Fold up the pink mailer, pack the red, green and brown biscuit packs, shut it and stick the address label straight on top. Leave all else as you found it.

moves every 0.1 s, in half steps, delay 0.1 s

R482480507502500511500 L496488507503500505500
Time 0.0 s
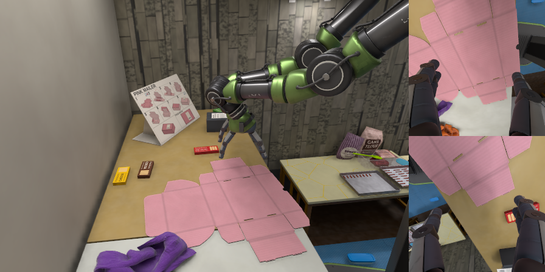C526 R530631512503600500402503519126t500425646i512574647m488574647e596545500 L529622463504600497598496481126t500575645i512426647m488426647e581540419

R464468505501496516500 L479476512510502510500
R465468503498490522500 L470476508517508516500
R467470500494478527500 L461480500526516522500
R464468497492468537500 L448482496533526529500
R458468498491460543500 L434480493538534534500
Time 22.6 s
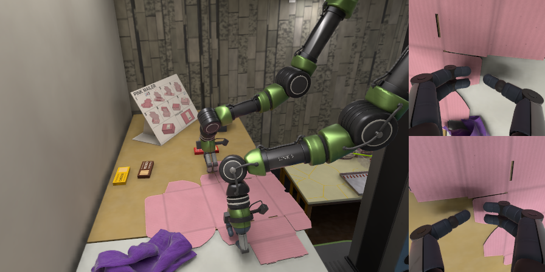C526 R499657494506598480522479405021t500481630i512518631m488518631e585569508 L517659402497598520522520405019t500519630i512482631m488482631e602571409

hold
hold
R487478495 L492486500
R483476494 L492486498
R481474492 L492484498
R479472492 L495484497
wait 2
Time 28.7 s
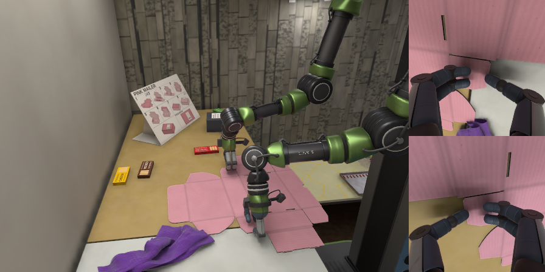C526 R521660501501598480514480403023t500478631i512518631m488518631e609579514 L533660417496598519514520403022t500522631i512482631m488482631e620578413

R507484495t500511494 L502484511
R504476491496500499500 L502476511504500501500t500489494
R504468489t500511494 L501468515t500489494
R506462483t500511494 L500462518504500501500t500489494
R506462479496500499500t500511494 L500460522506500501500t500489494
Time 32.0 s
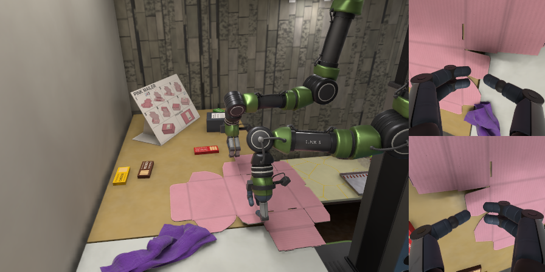C526 R523645502502597477513477404020t500481629i512518631m488518631e614580515 L534645419495597524513524404019t500519629i512482631m488482631e625579412

R512502472500492500500 L533502476500492500500 B507502485
R513502468500490500500 L538502473500492500500 B508502483
R514502462500490500500 L541500468500490500500 B509502481
R514502462500490500500 L546502466500490500500 B510503479
R515502458500490500500 L548502463500488500500 B511503478
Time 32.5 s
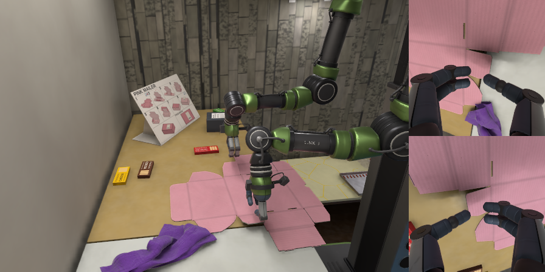C526 R523645503502597477512477404020t500481629i512518631m488518631e614580515 L533645420495597524512524404019t500519629i512482631m488482631e624580410

R517502457500488500500 L550502463500488500500 B511503477
R517502455498488502500 L551502461498488500500 B511502477
R517500457498488502500 L550502463498488500500 B511502477
R517500458500488500500 L550502463498488500500 B511503478
R514500460500488500500 L548502465500490500500 B510503479
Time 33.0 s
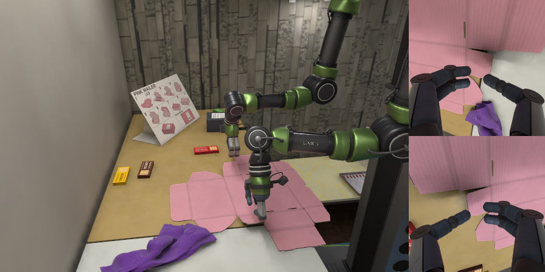C526 R523645503501597476512476404020t500481629i512518631m488518631e614580516 L533645420496597523512524404020t500519629i512482631m488482631e623581409

R512502460500490500500 L544502466500490500500 B509502481
R511502464500490500500 L541502470500492500500 B508502483
R512502470500492500500 L536502475500492500500 B507502485
R511500476500494500500 L531502478500494500500 B505501488
R510500482500494500500 L524502482500494500500 B504501491
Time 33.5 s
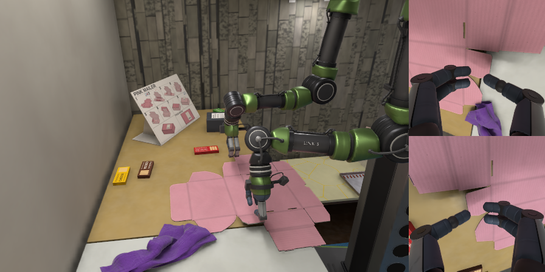C526 R523645503502597477512477404020t500481629i512518631m488518631e614580516 L533645420496597524512524404020t500519629i512482631m488482631e623581408

R507500487 L518500489 B503501494
L512502492
R503502495 L507502495
hold
hold
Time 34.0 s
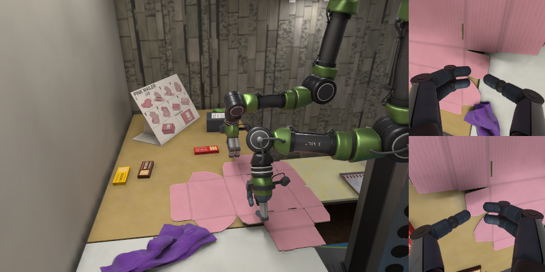C526 R523645502502597477513477404020t500481629i512518631m488518631e614580516 L534645419496597524513524404020t500519629i512482631m488482631e624581407

hold
hold
R507500493502500500500t500493500i500506500m500506500 L491498496498496502500t500507500i500493500m500493500
R515500485504500503500t500485501i500515501m500515501 L477498491495494505500t500515502i500485502m500485502
R524504472507500504500t500478512i500522512m500522512 L458496483490488508500t500522513i500477513m500477513
R530506461509500506500t500477515i500525515m500525515 L443498478486484509500t500518514i500480514m500480514
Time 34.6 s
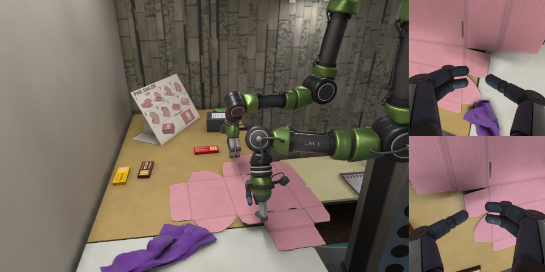C526 R524645501502597478513478403032t500475630i512524631m488524631e614580516 L532645418494597523514523404031t500525630i512477631m488477631e623581408

R534508454511500506500i500519512m500519512 L433496476483482511500
R536508452511500506500t500489506m500511505 L428496475483480513500t500505505
R534508452511500504500i500504501 L428496475483480513500t500502501
R534508452509500504500 L428496475483480513500
R536508452509500504500 L428496473483480513500
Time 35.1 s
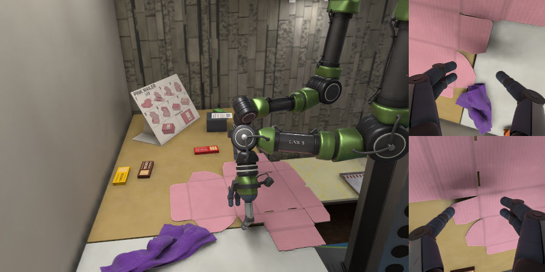C526 R529646493498599485514485402083t500450645i512550646m488550646e618581515 L519644413485598511524515404070t500544644i512456645m488456645e613581409

R537510450509500506500 L428496473483480513500
R537510450511500506500 L428496475483480515500
R537508450511500506500 L428496475483480515500
R536508452511500504500 L429494475481480512500
R536508454511500504500 L429494475483480513500
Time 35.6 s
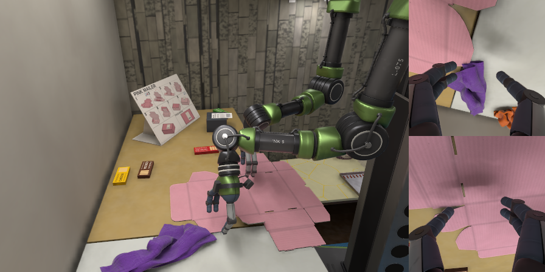C526 R536648483494600492514493401085t500449646i512550646m488551646e620581514 L503643408476597497537506407071t500544644i512457645m488457645e600580411

R531508459509500504500 L439496479485484511500
R525506468 L453498482488488510500
R519504479504500503500 L473498490
L489498496495496503500
hold
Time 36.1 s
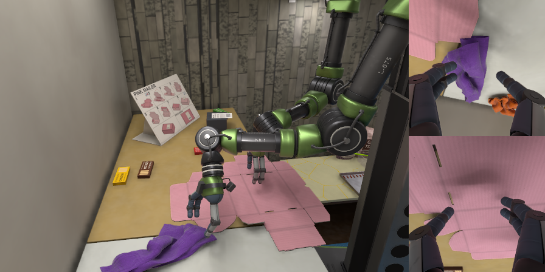C526 R541649476492600499514500401085t500449646i512550646m488551646e620581513 L491642403470594485546500411071t500544644i512457645m488457645e589577413

hold
hold
hold
hold
R502514500 L500522500
R502528498 L496544501
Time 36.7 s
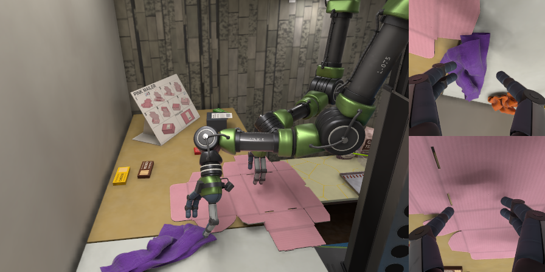C526 R541649475491600499514500401085t500449646i512550646m488551646e620581513 L490642403470594484547500412071t500544644i512457645m488457645e589577413

R502540498 L491560502
R502542500 L489562504
R502538500 L493552503
R504530501 L498536502
R504526499 L502526500
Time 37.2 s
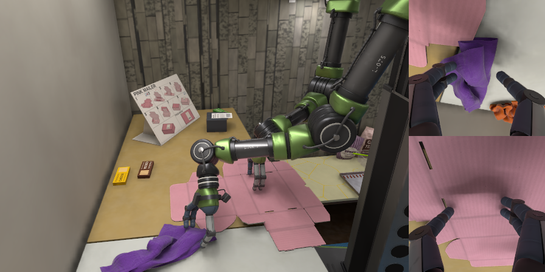C526 R541656475491600499514500401085t500449646i512550646m488551646e619581512 L488653404470594483547500412071t500544644i512457645m488457645e584576414

R504522499 L506520499
R506522501i500501501
L502508500
Ri500502502
R505522503
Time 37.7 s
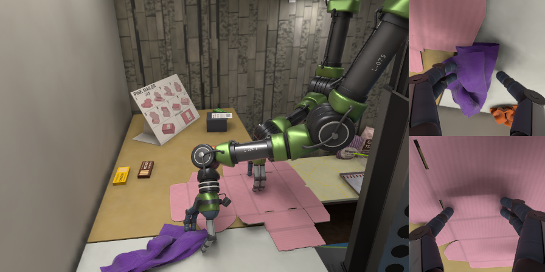C526 R541657475491600498514499401085t500448645i512549645m488551646e618581511 L488656404469594484547500412071t500544644i512457645m488457645e582575415

hold
Ri500503503
hold
hold
L500498500
Rt500501501i500504502
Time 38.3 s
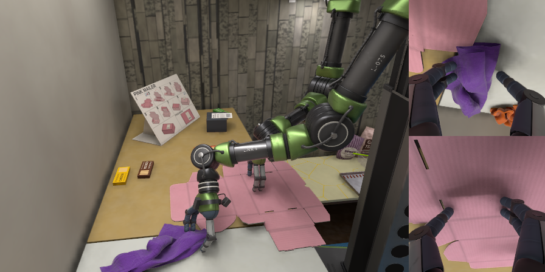C526 R541657475492600497514498401085t500448645i512549646m488551646e618581511 L488656404470594484547500412071t500544644i512457645m488457645e582575415

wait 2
Rt500501501
Ri500505501
hold
Rt500501500 L502502498t500494493i500506493m500506493
L500506498
Ri500506501 L500508498t500495493i500505493m500505493
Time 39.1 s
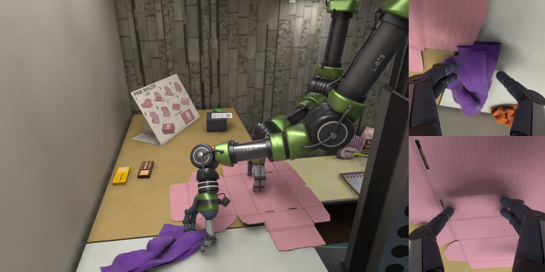C526 R541657475492600498514499401085t500448646i512549647m488551646e618581511 L488656404470594484547500412070t500544644i512457645m488457645e581575415

L500510498t500496493i500504493m500504493
L500510498t500495493i500504493m500504493
L500510498t500495494i500504494m500504494
L498510498t500495497i500504497m500504497
L498510498t500495499i500505499m500505499
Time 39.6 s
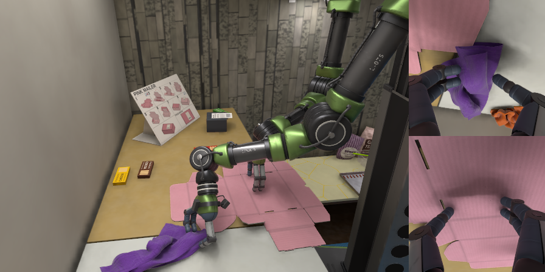C526 R541657475492600497514499401085t500449645i512550646m488551646e618581511 L487658404470594484547500412049t500534631i512467632m488467632e580574415

Ri500506501 L500508498
Lt500494499i500506499m500506499
Ri500507501 Lt500494499i500506499m500506499
Li500505500m500505500
Lt500495500i500505500m500505500
